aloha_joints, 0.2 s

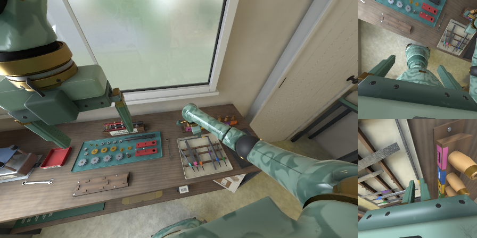R joints 48 20 -43 68 67 -124 -9, 534 -273 752, -3 -32 -95, 99 -17 2, 14. L joints 145 29 -105 120 159 -95 111, 339 87 1156, 1 -1 -100, 0 -100 1, 110. Torso joints 313. Base. Camera 152 -24 1349, 65 -21 -73, -30 -95 0
[2.526, 0.506, -1.829, 2.087, 2.767, -1.666, 1.933, 1.00, 0.830, 0.345, -0.755, 1.194, 1.166, -2.172, -0.166, 0.12, 0.313, 0.000, 0.000, 0.000]

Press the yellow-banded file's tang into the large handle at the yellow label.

[2.525, 0.506, -1.829, 2.088, 2.767, -1.665, 1.932, 1.00, 0.840, 0.324, -0.772, 1.165, 1.164, -2.182, -0.191, 0.12, 0.313, 0.000, 0.000, 0.000]
